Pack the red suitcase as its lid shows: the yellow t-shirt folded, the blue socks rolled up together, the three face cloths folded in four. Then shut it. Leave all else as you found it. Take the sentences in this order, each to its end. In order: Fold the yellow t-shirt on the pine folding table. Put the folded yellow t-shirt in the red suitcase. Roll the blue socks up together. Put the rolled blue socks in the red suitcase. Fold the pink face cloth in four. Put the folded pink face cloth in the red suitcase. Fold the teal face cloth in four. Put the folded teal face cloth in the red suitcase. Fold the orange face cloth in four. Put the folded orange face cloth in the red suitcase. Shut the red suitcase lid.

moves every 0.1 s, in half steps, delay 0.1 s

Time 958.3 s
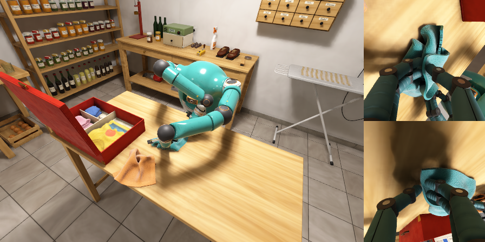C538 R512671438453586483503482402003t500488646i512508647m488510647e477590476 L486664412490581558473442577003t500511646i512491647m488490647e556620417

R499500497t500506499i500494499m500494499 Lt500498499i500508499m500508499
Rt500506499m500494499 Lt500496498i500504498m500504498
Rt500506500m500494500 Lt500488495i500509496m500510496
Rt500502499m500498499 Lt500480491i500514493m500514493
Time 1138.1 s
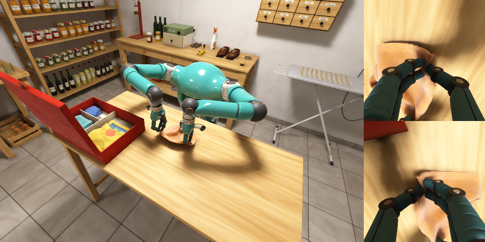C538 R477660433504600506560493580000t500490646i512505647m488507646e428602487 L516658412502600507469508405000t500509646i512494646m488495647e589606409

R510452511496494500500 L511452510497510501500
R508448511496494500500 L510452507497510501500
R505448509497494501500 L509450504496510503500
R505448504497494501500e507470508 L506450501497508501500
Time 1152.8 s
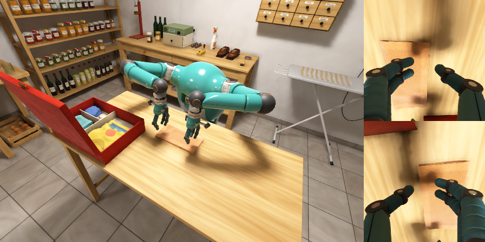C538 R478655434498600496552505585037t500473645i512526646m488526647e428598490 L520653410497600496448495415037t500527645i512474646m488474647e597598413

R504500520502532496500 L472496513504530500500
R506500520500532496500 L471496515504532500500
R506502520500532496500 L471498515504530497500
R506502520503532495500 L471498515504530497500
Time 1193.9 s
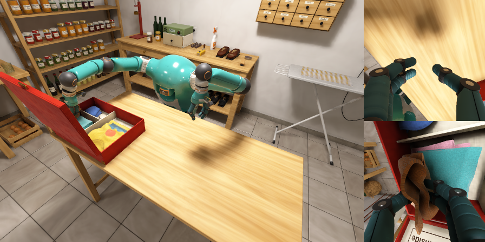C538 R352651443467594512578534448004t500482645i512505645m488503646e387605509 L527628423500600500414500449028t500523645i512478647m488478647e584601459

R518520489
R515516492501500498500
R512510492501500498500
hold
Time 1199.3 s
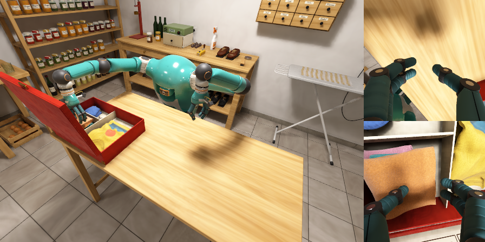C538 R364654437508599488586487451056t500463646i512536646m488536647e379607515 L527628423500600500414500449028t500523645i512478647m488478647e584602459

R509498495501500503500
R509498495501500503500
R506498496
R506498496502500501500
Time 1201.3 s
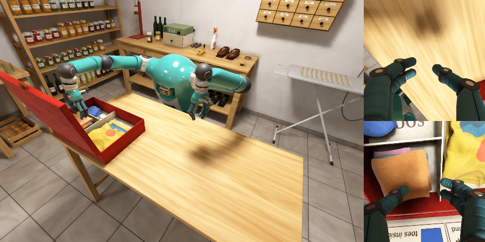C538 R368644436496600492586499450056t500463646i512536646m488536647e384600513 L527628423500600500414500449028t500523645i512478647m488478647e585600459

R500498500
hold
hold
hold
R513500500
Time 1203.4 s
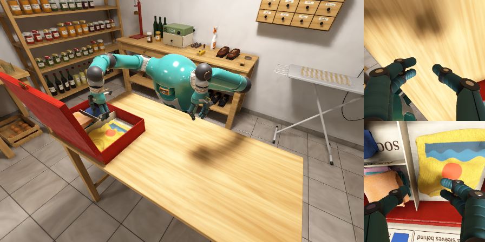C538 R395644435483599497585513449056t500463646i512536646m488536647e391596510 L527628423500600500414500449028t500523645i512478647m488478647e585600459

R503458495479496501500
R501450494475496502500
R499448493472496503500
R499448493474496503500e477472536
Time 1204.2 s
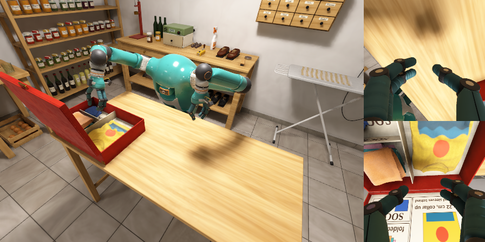C538 R396624431480591464588501453056t500463646i512536646m488536647e383587521 L528628423500600500414500449028t500523645i512478647m488478647e585600459

R495444491473500505500
R496444489473502505500
R494444489473502505500
R494444489473502505500e494482522
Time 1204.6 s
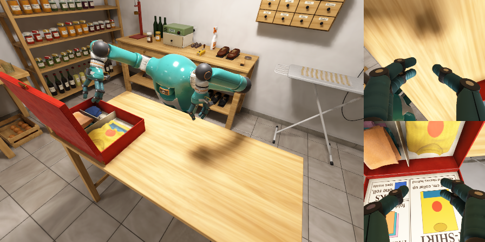C538 R395612429477581447588494453056t500463646i512536646m488536647e379584526 L527628423500600500414500449028t500523645i512478647m488478647e585600459

R494444489473502505500
R494444489473502505500
R492442488473502505500
R492444488473502505500
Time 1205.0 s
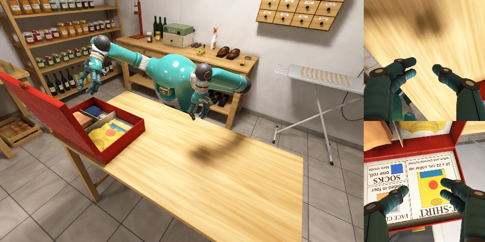C538 R394599426474568432588488454056t500463646i512536646m488536647e378581530 L527628423500600500414500449028t500523645i512478647m488478647e585600459

R494454489479500503500
R494466493484500501500
R495482496
R498494499497500501500
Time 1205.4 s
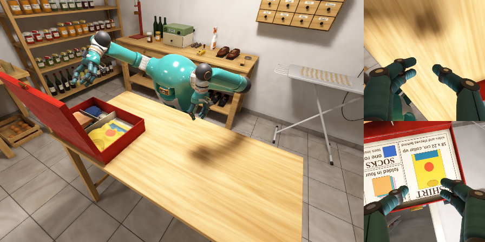C538 R392589424472556422588483456056t500463646i512536646m488536647e377580532 L527628423500600500414500449028t500523645i512478647m488478647e585600459

R501500498
hold
hold
hold
R494488493493500501500
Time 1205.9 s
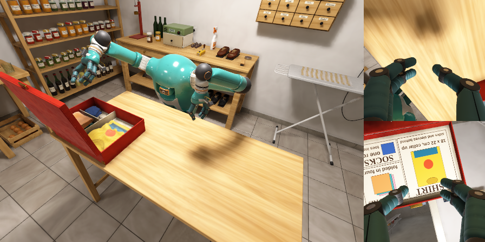C538 R392588423472555421588483456056t500463646i512536646m488536647e377580532 L527628423500600500414500449028t500523645i512478647m488478647e585600459

R490474484488500501500
R484460477482500501500
R482454472479500501500e504496500
R479450470478500501500e505496498
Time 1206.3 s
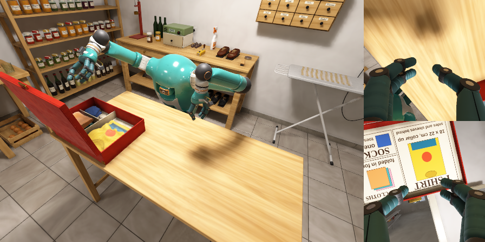C538 R390583420471548417588480458056t500463646i512536646m488536647e377581532 L527628423500600500414500449028t500523645i512478647m488478647e585600459

R480448471476500500500e504498495
R480448471476500500500
R480452471478500501500
R485462475481500502500
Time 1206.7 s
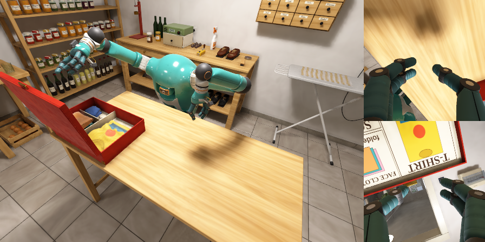C538 R386572414471534410588473462056t500463646i512536646m488536647e379580531 L527627423500600500414500449028t500523645i512478647m488478647e585600459

R491472482486500502500
R493484492
hold
R500500500
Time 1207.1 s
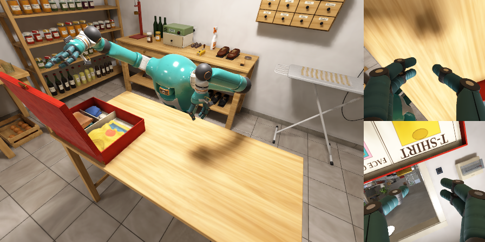C538 R383565410471524407589470465056t500463646i512536646m488536647e380581529 L527628423500600500414500449028t500523645i512478647m488478647e585600459

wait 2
R494502493498500499500
R490502484
R487504476
R488504474497500501500
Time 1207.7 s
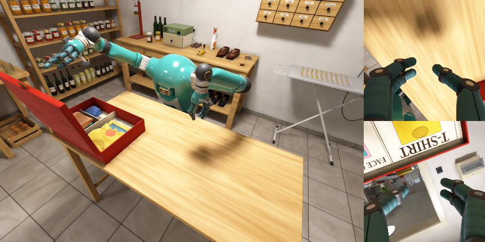C538 R382565408471524407589470465056t500463646i512536646m488536647e380581528 L527628423500600500414500449028t500523645i512478647m488478647e585600459

R486506474
R484510473497500501500
R484510473497500501500
R484510473497500501500
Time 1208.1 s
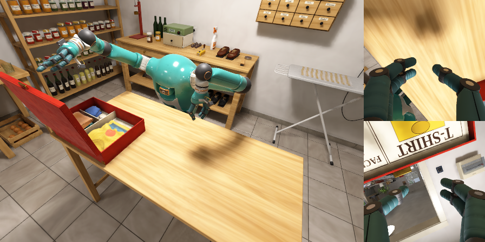C538 R379567402471522407589470465056t500463646i512536646m488536647e382583524 L527628423500600500414500449028t500523645i512478647m488478647e585600459

R485510475496500500500
R485512475
R485514475497500501500
R486514474
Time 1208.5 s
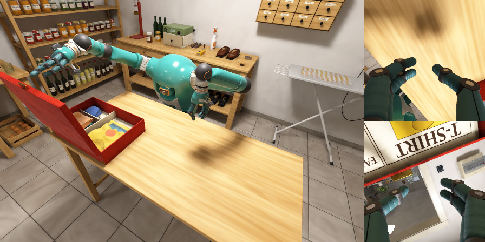C538 R376569397471520406589469466056t500463646i512536646m488536647e385586520 L527628423500600500414500449028t500523645i512478647m488478647e585600459

R488514474
R487516476
R489514482
R492510488
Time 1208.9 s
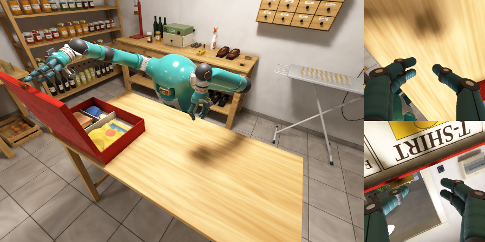C538 R372573391471520406589469466056t500463646i512536646m488536647e389589514 L527628423500600500414500449028t500523645i512478647m488478647e585600459

R496504494
hold
Rt500499500
hold
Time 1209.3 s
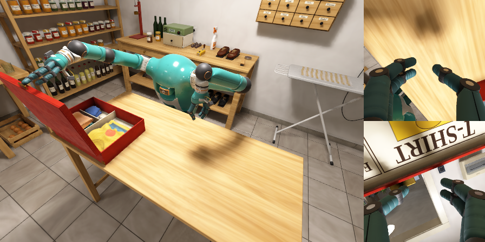C538 R372573390471519406589470466055t500464645i512536646m488536647e390589514 L527628424500600500414500449028t500523645i512478647m488478647e585600459

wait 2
R500504500
Rt500499501
R500506500
R500508500
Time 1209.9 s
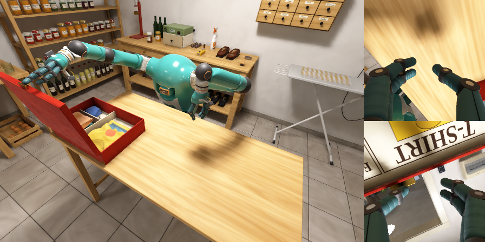C538 R372573390471519406589469466056t500463645i512536646m488536647e389589514 L528628424500600500414500449028t500523645i512478647m488478647e585600459

hold
R498506499t500498500
R498508499
R498508499
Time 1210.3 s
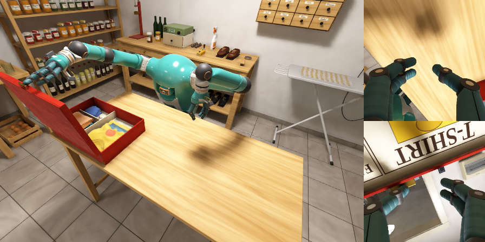C538 R372574390471519406589470466056t500463646i512536646m488536647e388590515 L528628423500600500414500449028t500523645i512478647m488478647e585600459

R498506499
R498506499
R498508499
Re498496504
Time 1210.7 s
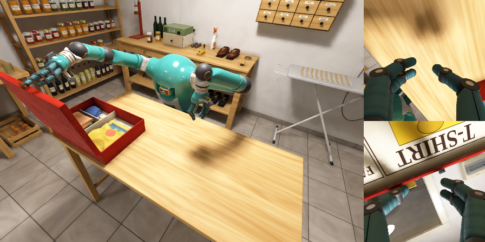C538 R372575391471519406589470466056t500463645i512536646m488536647e387590515 L528628423500600500414500449028t500523645i512478647m488478647e585600459

hold
hold
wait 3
R500504500t500497500
R501504503
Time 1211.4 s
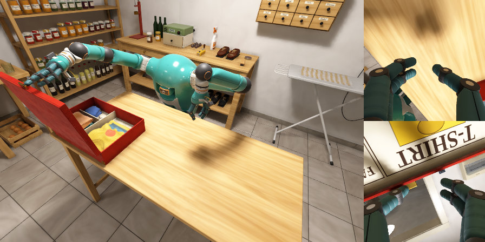C538 R372575391471519406589470466056t500463645i512536646m488536647e387589516 L528628423500600500414500449028t500523645i512478647m488478647e585600459

R503502504
R504502506499502497500
R504502506t500498501
R504502506502502496500
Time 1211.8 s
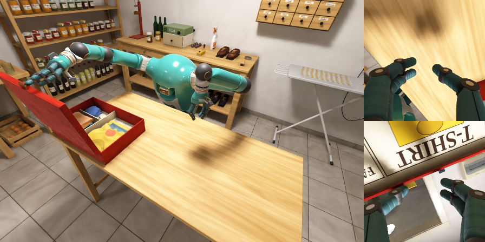C538 R373575391471519406589469466057t500462645i512536646m488536647e386589516 L527628423500600500414500449028t500523645i512478647m488478647e585600459

R502502505
R502502505t500499500
R504502506
R504502506
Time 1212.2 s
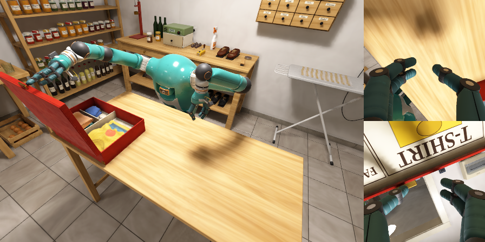C538 R373575393470519406588469466057t500463646i512536646m488536647e386589517 L527628423500600500414500449028t500523645i512478647m488478647e585600459

R504502506502500496500
R504502506
R504498506t500501500
R502496505500502500500
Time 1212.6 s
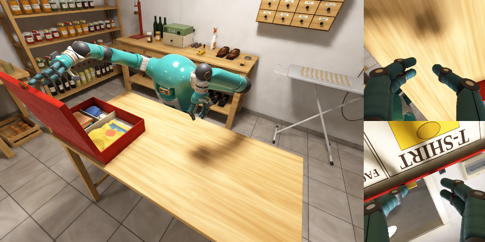C538 R374575394471521407588467465057t500462646i512536646m488536647e384588518 L527628423500600500414500449028t500523645i512478647m488478647e585600459

R503498504
hold
hold
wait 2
L489494495495504502500t500509500i500492500m500492500
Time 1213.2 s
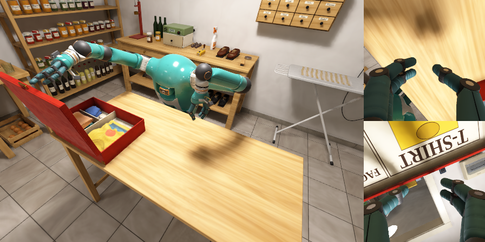C538 R375575395470521407588468464056t500463646i512536646m488536647e384588519 L527628423500600500414500449028t500523645i512478647m488478647e585600459

L476486489488510501500t500517500i500483500m500484500
L463480485483514503500t500523500i500477500m500477500
L456478482480516504500t500526500i500474500m500474500
L454478481478518505500t500528500i500473500m500473500
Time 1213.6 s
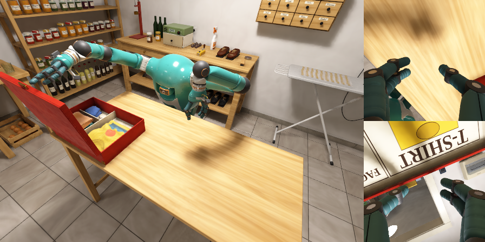C538 R375575395470521407588468464056t500463646i512536646m488536647e384588519 L523625421499600493411496455058t500538646i512463647m488464647e582600457

L454478481478518505500t500527499i500473499m500475499
L454478481478518505500t500519499i500480499m500480499
L452478480478518505500t500509500m500488499
L451478482480518504500t500503500
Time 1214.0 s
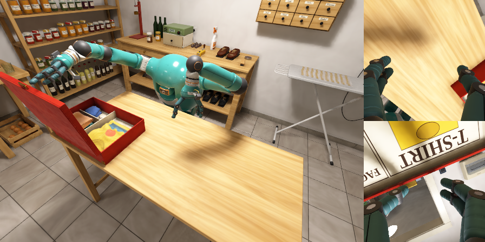C538 R375575394470521407588468464056t500463646i512536646m488536647e384588519 L513620417493597477406486468124t500571645i512430647m488431647e578599454

L451480482480518504500t500501500i500499500
L451480482478518505500
L451482482478518505500
L451482482478518505500
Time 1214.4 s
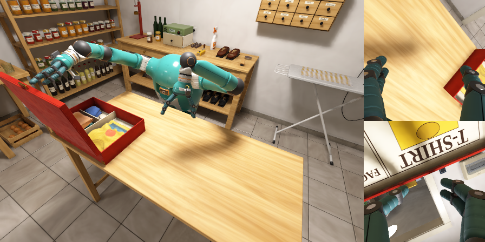C538 R375575394470521407588468464056t500463646i512536646m488536647e384588519 L502615412486592464403480484126t500575645i512426646m488426647e572598451

L451484482478518505500
L451484482478518505500
L449484483478518505500e485498493
L449486483478518505500e483494494
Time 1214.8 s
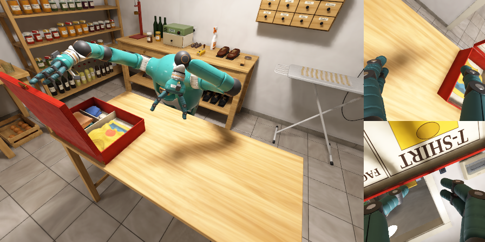C538 R375575394470521407588468464056t500463646i512536646m488536647e384588519 L491611408478585452403475501126t500575645i512426646m488426647e568598449

L449486483478518505500
L449486483478520505500
L449488481480518506500
L449490483480518506500
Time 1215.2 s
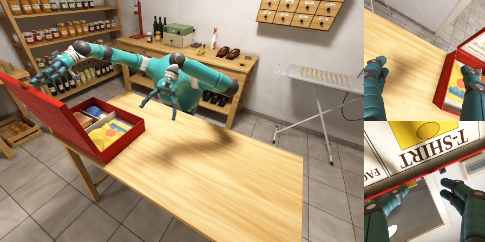C538 R374575395470521407588468464056t500463646i512536646m488536647e384588519 L480608404468575443405473518126t500575645i512426646m488426647e564598447

L448490484478518505500
L446490484478518505500
L446490484478518505500
L446490484478518505500
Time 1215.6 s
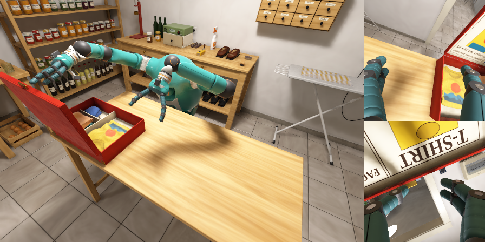C538 R375575395470521407588468464056t500463646i512536646m488536647e384588519 L468605400457565437410474535126t500575645i512426646m488426647e560600445

L446490484478518505500
L443490485478518505500
L443492485478518505500
L443492485480518506500
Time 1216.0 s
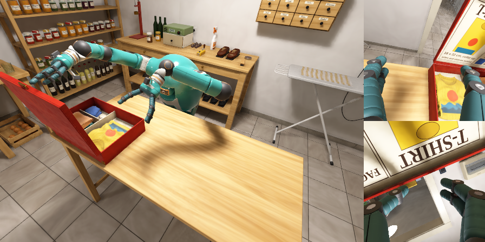C538 R375575394470521407588468464056t500463646i512536646m488536647e384588519 L454602396445551434417479552126t500575645i512426646m488426647e554603442

L443492485480518506500
L443492485478518505500
L442494486478518505500e475510493
L441494486478518505500
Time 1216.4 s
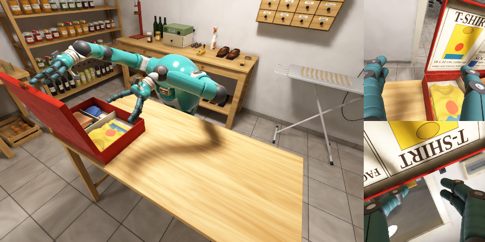C538 R375575394470521407588468464056t500463646i512536646m488536647e384588519 L443601393436540434425485564126t500575645i512426646m488426647e549605440

L441492486478518505500
L441496486478518505500
L442496486480518506500
L452496489482516505500
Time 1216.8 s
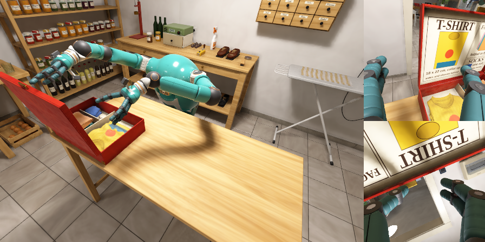C538 R375575395470521407588468464056t500463646i512536646m488536647e384588519 L430599390426527438434494575126t500575645i512426646m488426647e543608438

L467498491488510503500
L482500496495504502500
L494500499497502501500
hold
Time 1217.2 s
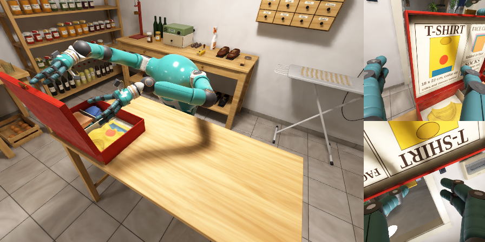C538 R375575394470521407588468464056t500463646i512536646m488536647e384588519 L422598388421520442441500581126t500575645i512426646m488426647e537610438

hold
R503498508499500497500 L494500493
R506496516500502496500 L484502486
R510494522503504495500 L476504480
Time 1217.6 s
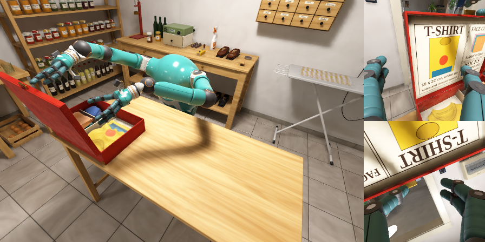C538 R375575396470521407587466464056t500463646i512536646m488536647e383588520 L421598387421520442441500581126t500575645i512426646m488426647e536610437

R514492526503504493500 L472504476499500502500
R518494528502502492500 L471504471
R515496529501502494500 L471506471
R513496528503504495500 L471504473
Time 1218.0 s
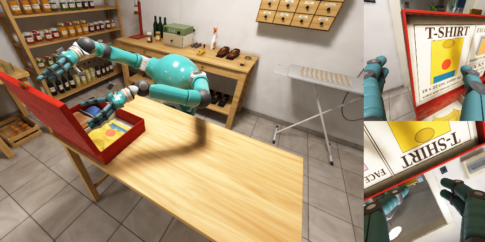C538 R378574400469523408585463462056t500463646i512536646m488536647e381586523 L416599382420519442441500581126t500575645i512426646m488426647e530611437

R514498526503504495500 L471504473499500502500
R516498527501504494500e492486518 L471502473
R516500527501504494500 L471504473
R513500528503502495500 L471504473
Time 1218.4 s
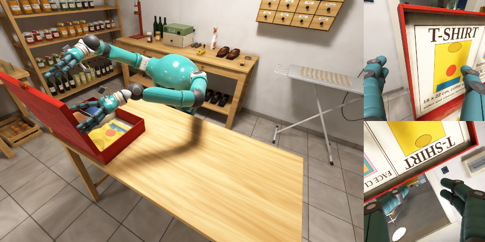C538 R381573406467525409582460459056t500463646i512536646m488536647e379584526 L410600377420518443442500581126t500575645i512426646m488426647e522611438

R514504526503502495500 L471506473499498502500
R512502521503502495500 L477502478
R508500515502502496500 L483502483
R506500507
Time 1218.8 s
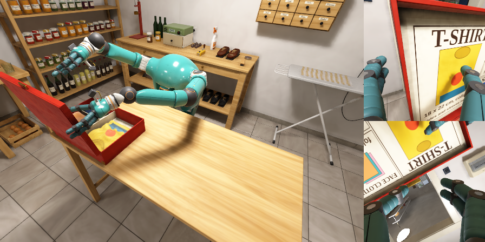C538 R384573412467528410580457457056t500463646i512536646m488536647e377583530 L403601371420518442441500581126t500575645i512426646m488426647e513611440

hold
L500500500
R500500500
Lt500495500i500505500m500504500
Lt500488500i500513500m500512500
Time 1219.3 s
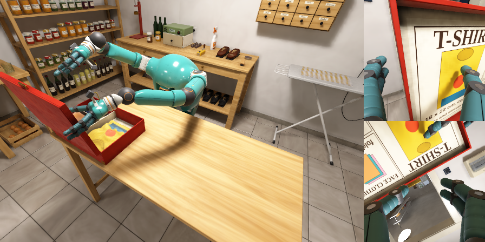C538 R384573413466528410579457457056t500463646i512536646m488536647e377583530 L403601370420518442441500581126t500573646i512428647m488427647e511611440

L497500501t500488500i500512500m500512500
Lt500490500i500511500m500511500
Lt500493500i500511500m500511500
Lt500495500i500512500m500511500
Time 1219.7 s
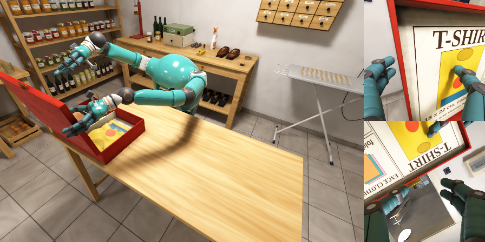C538 R384573413466528410579457457056t500463646i512536646m488536647e377583530 L402601370420518442441500581099t500559646i512443647m488443647e511611441

Lt500495500i500511500m500511500
Lt500494500i500510500m500510500
Lt500492500i500505500m500504500
Lt500491500i500503500m500504500
